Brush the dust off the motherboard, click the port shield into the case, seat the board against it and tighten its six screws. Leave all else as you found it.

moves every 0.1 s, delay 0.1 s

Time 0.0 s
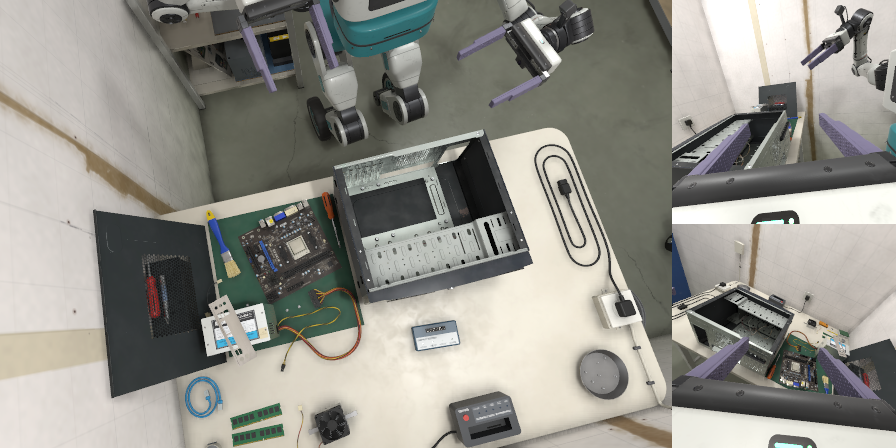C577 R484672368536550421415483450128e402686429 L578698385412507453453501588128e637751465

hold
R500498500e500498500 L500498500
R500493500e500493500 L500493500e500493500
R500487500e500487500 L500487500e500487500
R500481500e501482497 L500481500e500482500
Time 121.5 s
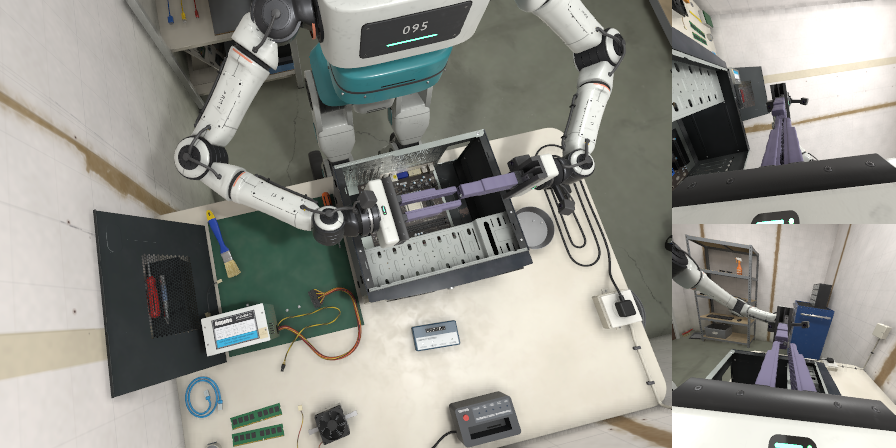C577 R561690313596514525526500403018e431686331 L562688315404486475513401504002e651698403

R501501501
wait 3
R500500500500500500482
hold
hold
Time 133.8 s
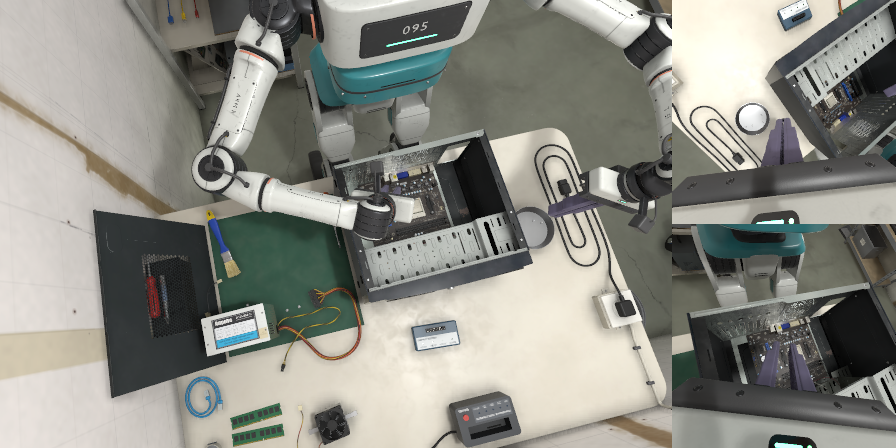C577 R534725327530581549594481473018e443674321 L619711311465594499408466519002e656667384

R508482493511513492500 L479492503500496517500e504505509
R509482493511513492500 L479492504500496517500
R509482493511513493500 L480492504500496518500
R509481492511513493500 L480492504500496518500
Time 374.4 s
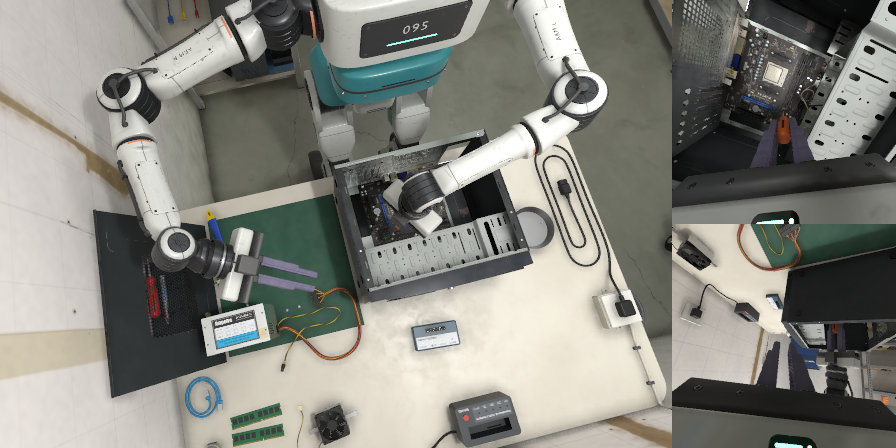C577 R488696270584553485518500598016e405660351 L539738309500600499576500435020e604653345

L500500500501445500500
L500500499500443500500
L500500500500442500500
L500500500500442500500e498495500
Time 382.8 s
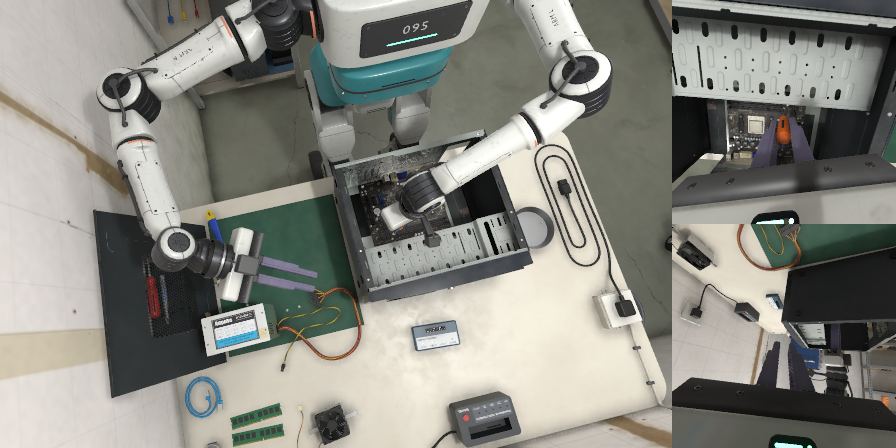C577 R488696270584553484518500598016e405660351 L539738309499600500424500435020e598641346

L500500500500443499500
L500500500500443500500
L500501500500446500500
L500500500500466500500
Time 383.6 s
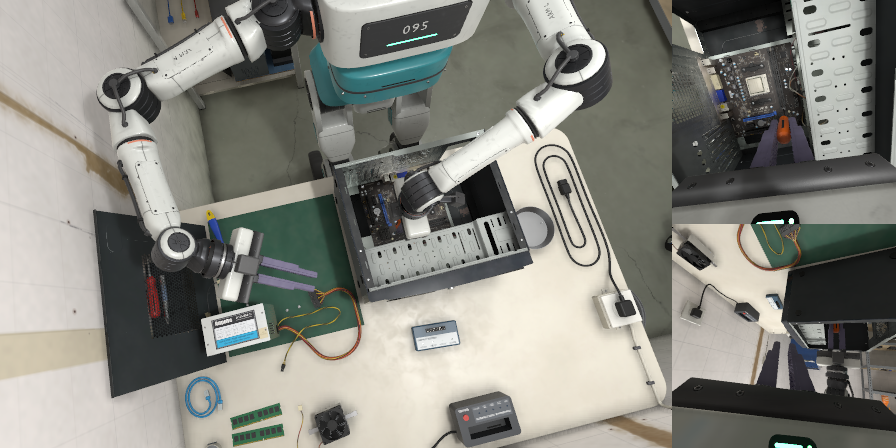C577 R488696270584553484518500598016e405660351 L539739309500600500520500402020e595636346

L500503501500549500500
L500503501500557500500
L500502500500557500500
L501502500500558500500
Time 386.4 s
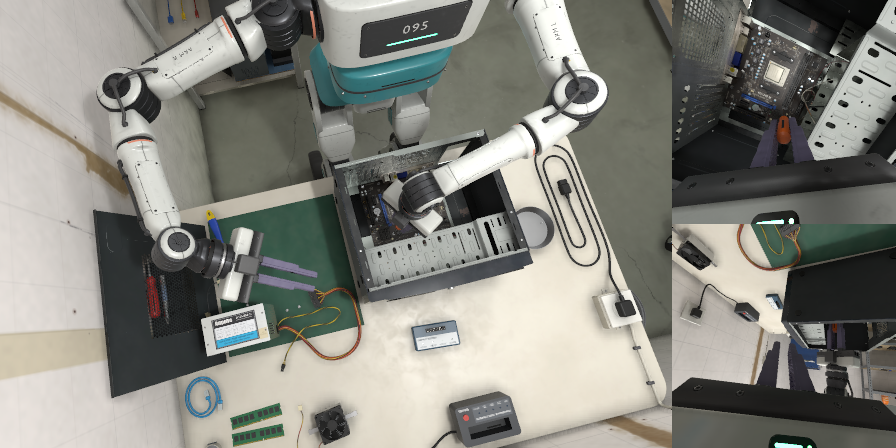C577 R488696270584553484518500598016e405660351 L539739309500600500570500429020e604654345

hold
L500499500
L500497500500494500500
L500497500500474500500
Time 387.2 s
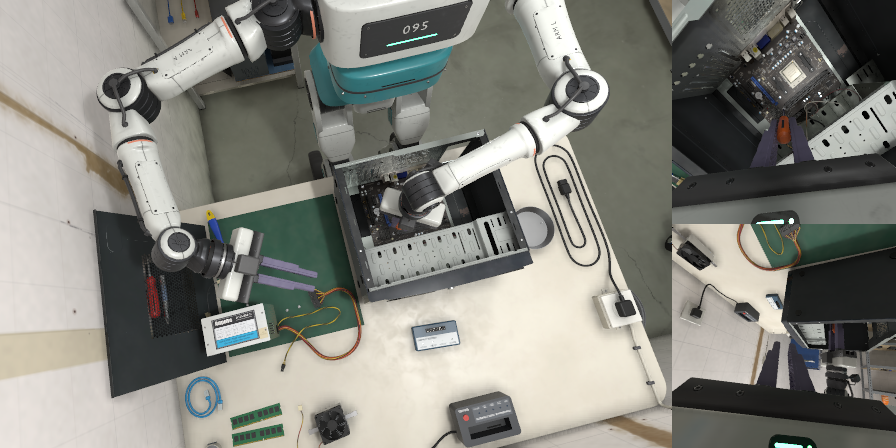C577 R488696270584553484518500598016e405660351 L540738309500600500600500491020e603652345

L500500500500443500500
L500500500500442500500
L500500500500442500500
L501500500500443500500
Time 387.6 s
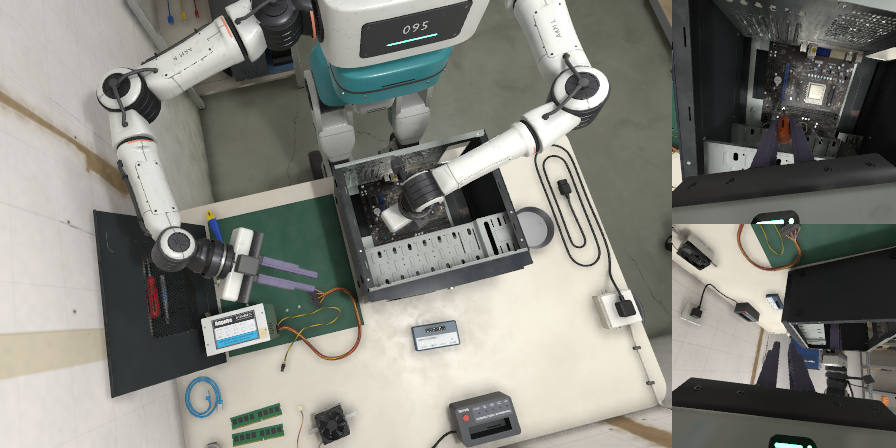C577 R488696270584553484518500598016e405660351 L540738309500600500571500571020e602651345

L501500500500443500500e500493501
L500500500500442500500
L499499501500442500500
L500499500499443500500
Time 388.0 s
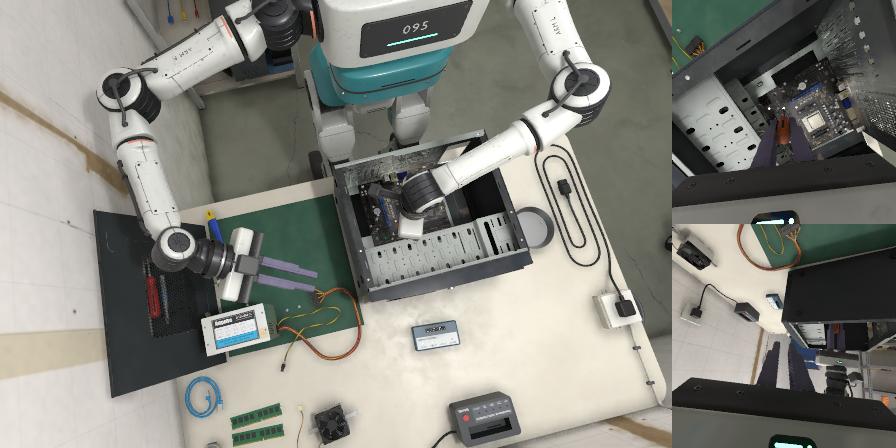C577 R488696270584553484518500598016e405659351 L540738309500600500491500600020e602648345

L501500500499443500500
L500500501500443500500
L499500501500442501500e497490501
L500500500500442500500
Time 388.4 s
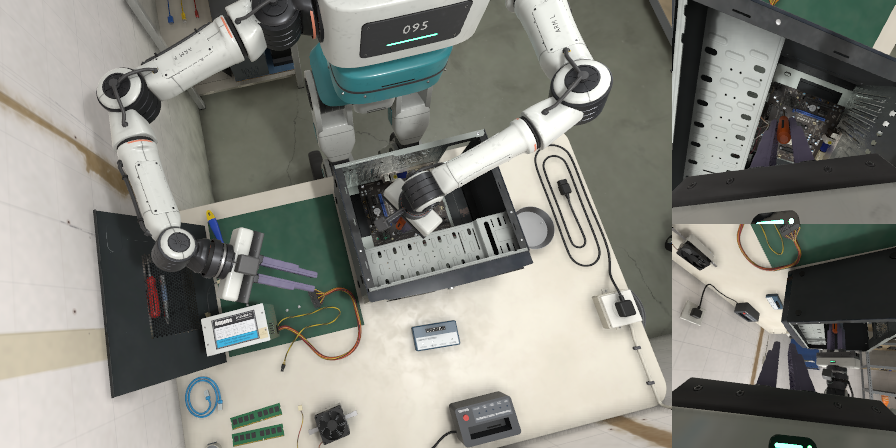C577 R488696270584553485518500598016e405660351 L540738309500600500418500557020e601645345

L500500500500443500500
L500500500500443500500
L499499500500443500500
L499499500500442500500
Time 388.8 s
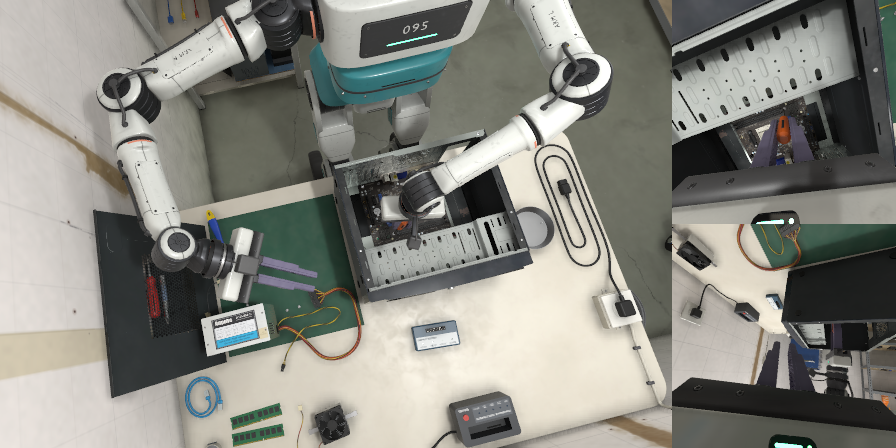C577 R488696270584553485518500598016e405660351 L540738310500600500404500474020e599642345

L500500500500442500500
L500500500500443500500
L500500500500443500500
L500501500500442500500
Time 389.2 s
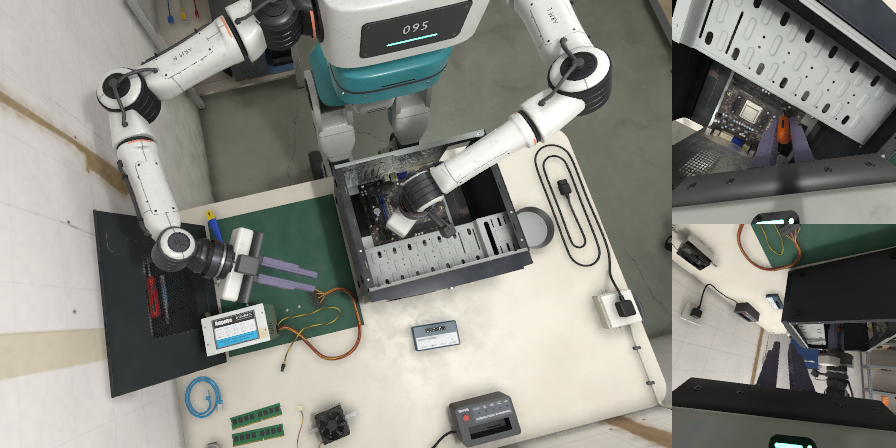C577 R488696270584553484518500598016e405660351 L539738309500600500458500409020e597638346

L500501500500446500500e491489502
L500500500500467500500
L500500500500489500500
L500500500
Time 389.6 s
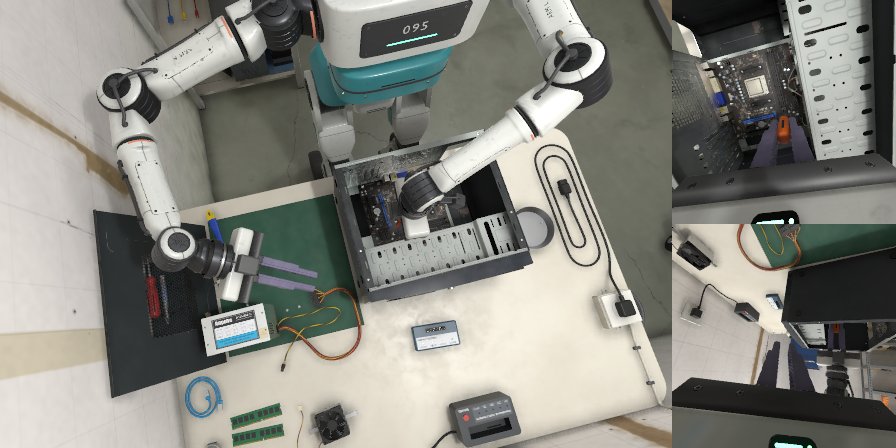C577 R488696270584553484518500598016e405660351 L539739309500600500520500402020e595635346

hold
L500500500500504500500
L500501500500524500500
L500503500500546500500
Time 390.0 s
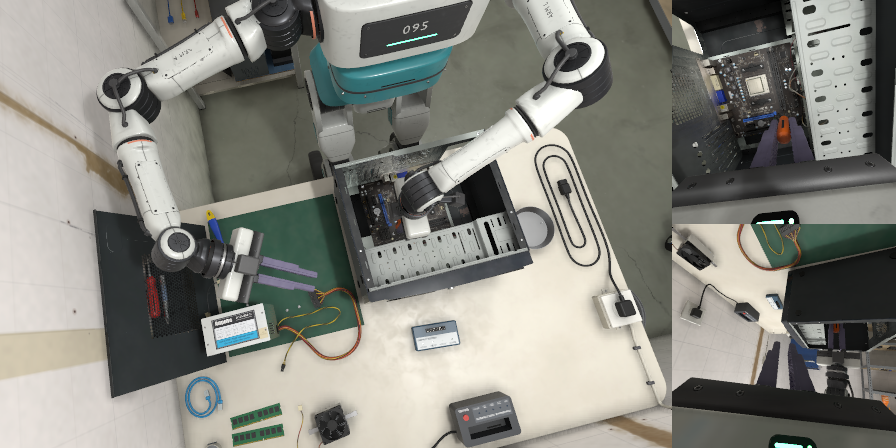C577 R488696270584553484518500598016e405660351 L539739309500600500513500401020e595636346

L500503500500556500500
L500502501500558500500
L500502501500558500500
L501502501500557500500
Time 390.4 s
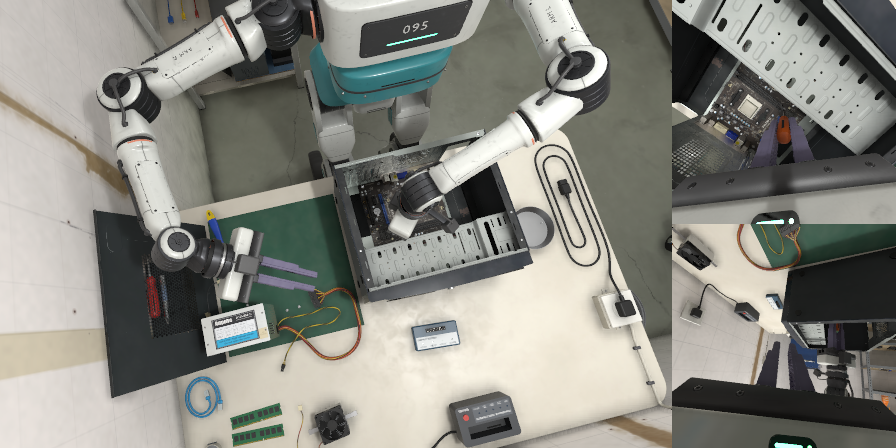C577 R488696270584553484518500598016e405660351 L539739309500600500435500424020e598641345

L501502500500557500500
L501502500500558500500
L501502500500558500500
L501502500500558500500
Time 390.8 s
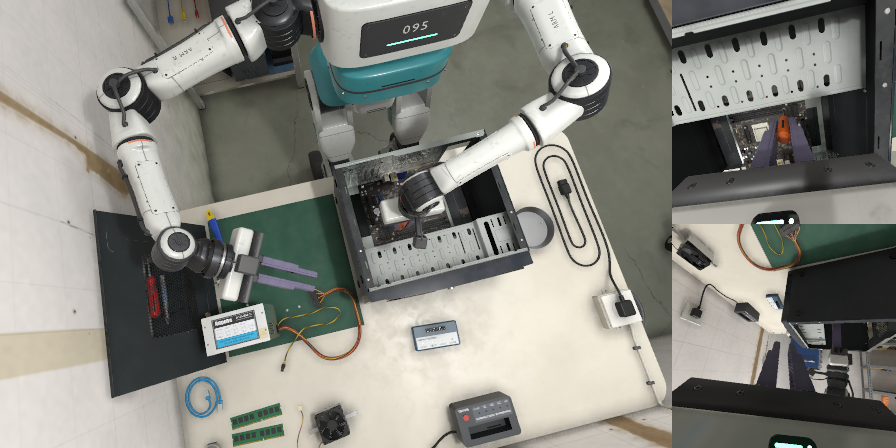C577 R488696270584553484518500598016e405660351 L540739310500600500400500502020e601645345

L501502500500558499500e500505499
L501502500500557499500
L500502500500557499500
L501502500500558500500
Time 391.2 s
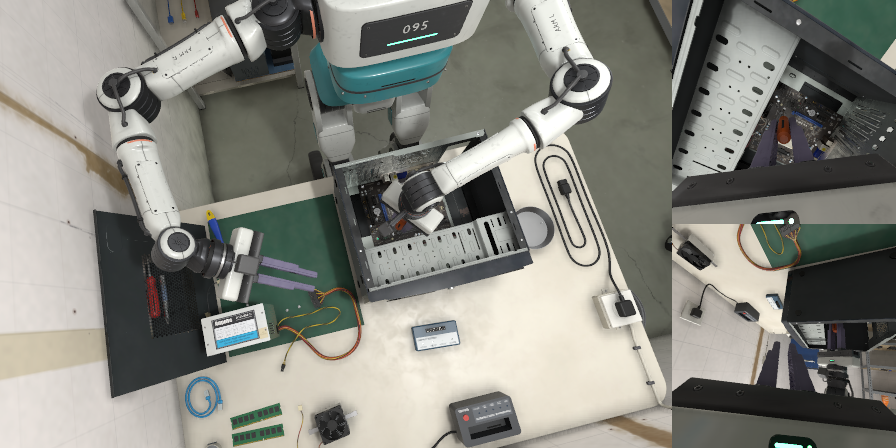C577 R488696270584553484518500598016e405659351 L540739309500600500437500578020e601647345

L501502500500558500500
L500502500500558500500
L500502500500558499500
L500502499500557499500
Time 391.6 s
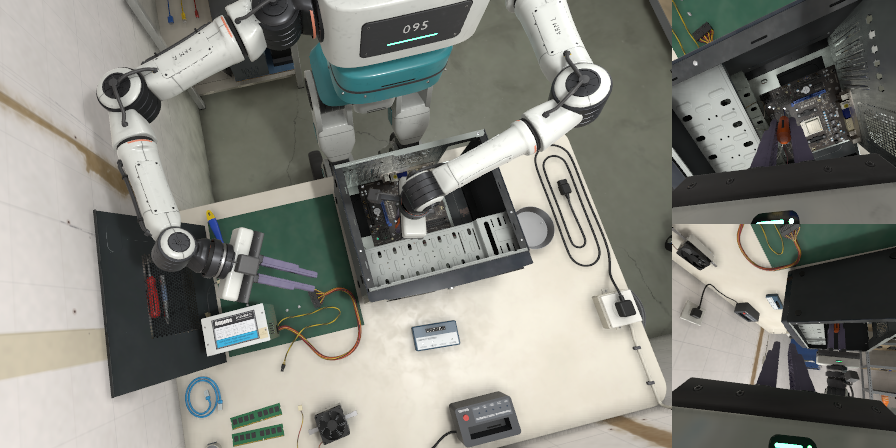C577 R488696270584553484518500598016e405659351 L540739309500600499520501598020e603650345

L500502499500557500500
L500502500500558500500e500501500
L500502500500558500500
L500502500500558499500
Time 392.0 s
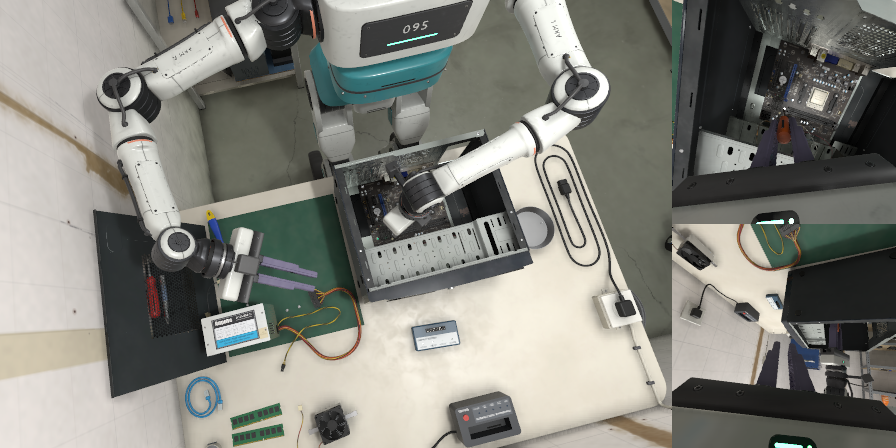C577 R488696270584553484518500598016e405660351 L540739309499600500593501538020e603651345

L500502500500558499500
L500502500500557500500
L500502500500557500500
L500502500499554500500
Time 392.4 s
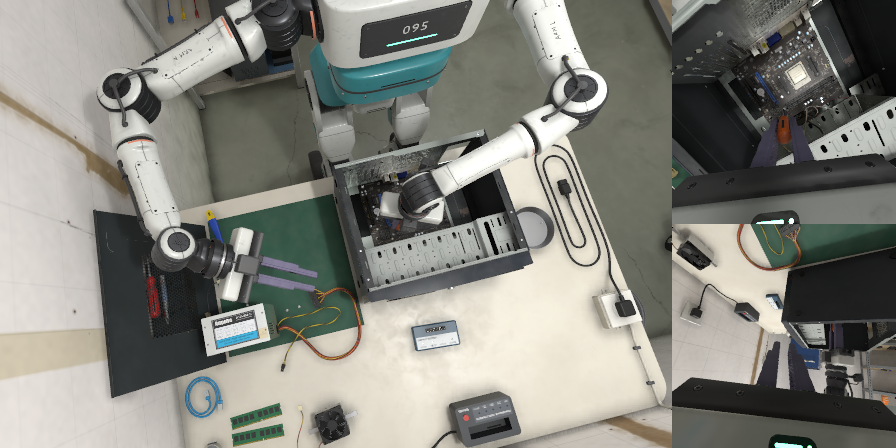C577 R488696270584553484518500598016e405660351 L539739309500600500593500463020e603654345

L500502500499534500500
L500502500
hold
L500502500500500500500
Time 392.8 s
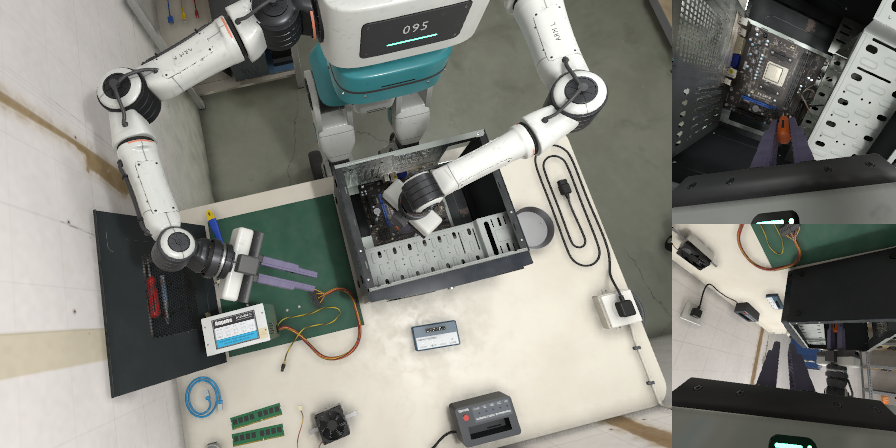C577 R488696270584553484518500598016e405660351 L539739309500600500570500429020e604654345

hold
hold
L500500500500498500500
L500498500500494500500
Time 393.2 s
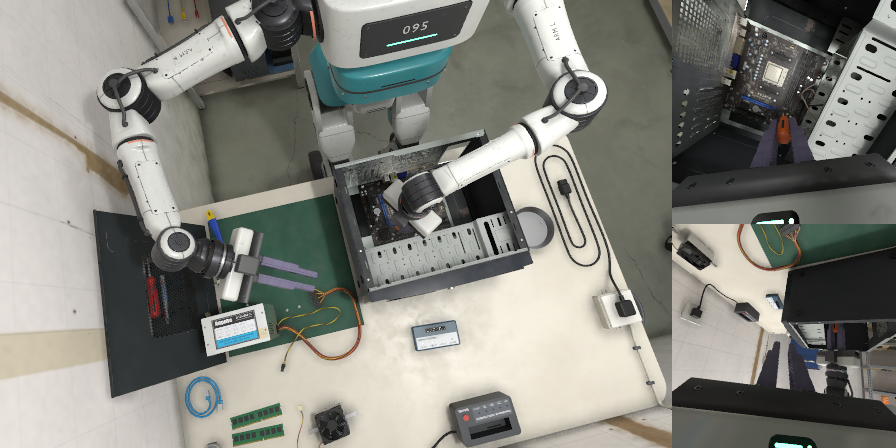C577 R488696270584553484518500598016e405660351 L539739309500600500570500429020e604654345

L500497500500474500500
L500498500500453500500
L500500500500444500500e498493500
L500500500500443500500
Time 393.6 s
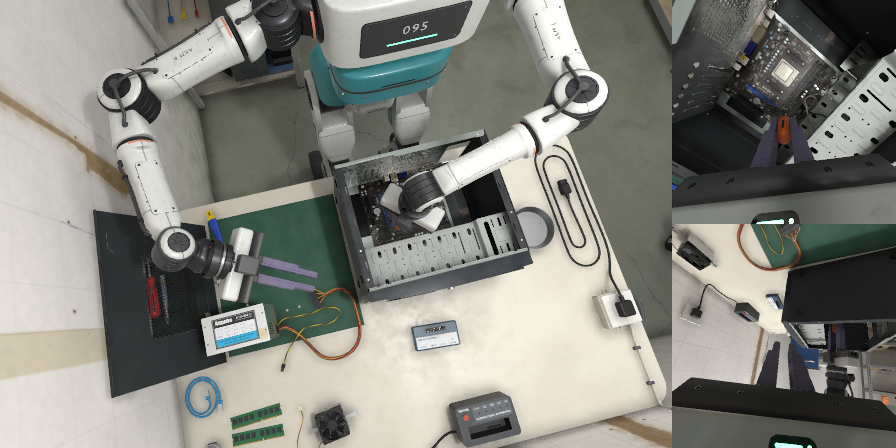C577 R488696270584553484518500598016e405660351 L539739309500600500595500470020e603652345

L500499499500443500500
L501500500500443500500
L501500500500442500500
L500500500500442501500
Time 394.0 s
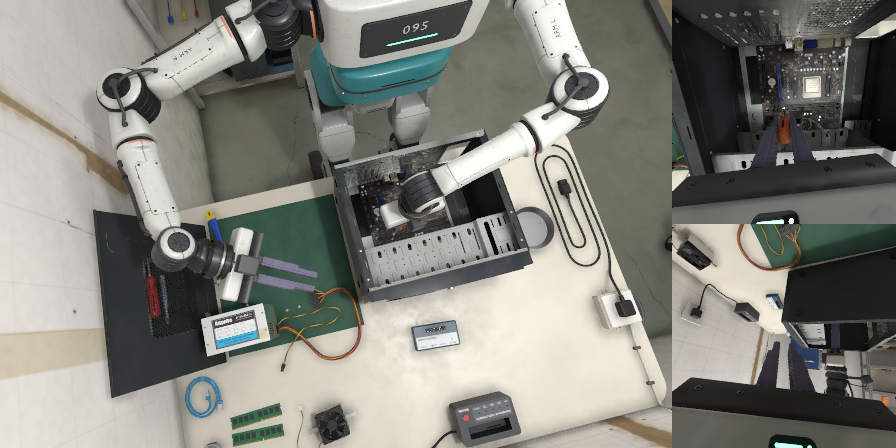C577 R488696270584553484518500598016e405660351 L540739309500600500584500554020e603651345

L500500500500443501500
L501500501500443500500e497492500
L500500501500443500500
L499499500500443500500
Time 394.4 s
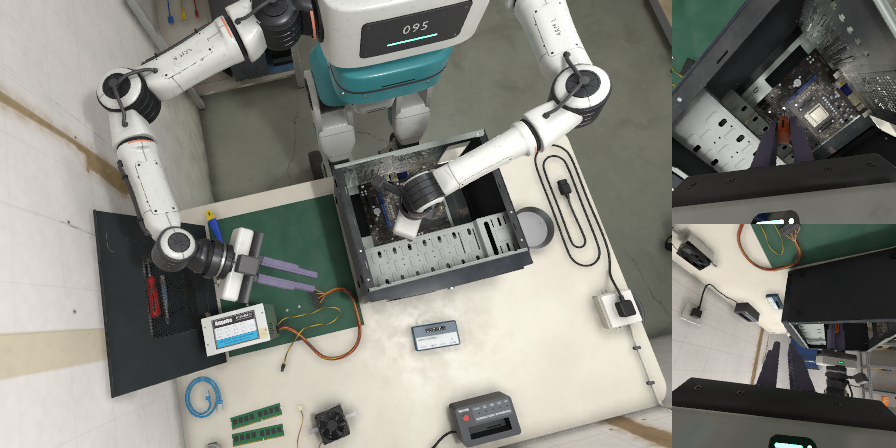C577 R488696270583553485518500598016e405660351 L540739309500600500513500599020e602648345

L500500500500442500500
L500500500500442500500
L500499501500443500500
L500499501500443500500
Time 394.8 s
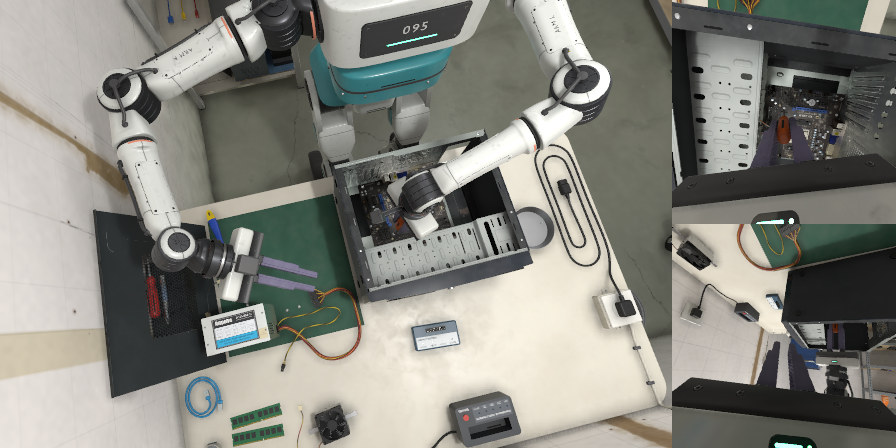C577 R488696270584553485518500598016e405660351 L540738309500600500432500573020e601646345

L500500500500442500500
L499500500500442500500e495490501
L499500500500443500500
L500500500500443500500
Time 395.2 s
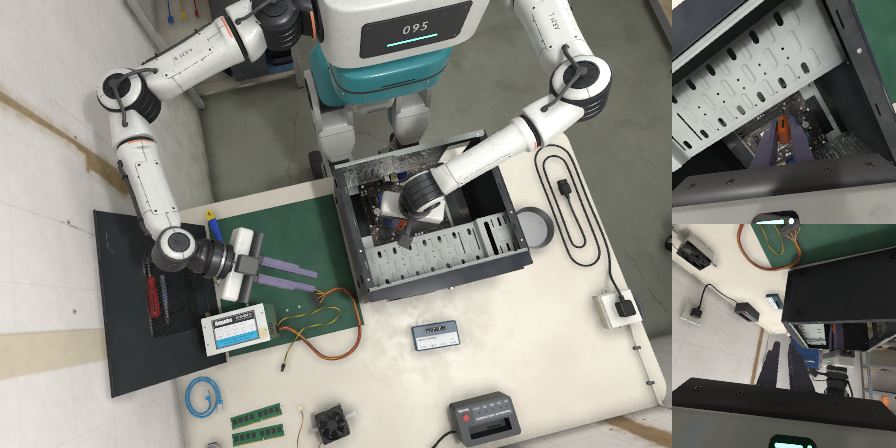C577 R488696270584553485518500598016e405660351 L540738309500600500400500494020e599643345

L500500500500443500500
L499499500500443500500
L500500500500442500500
L500500500500442500500
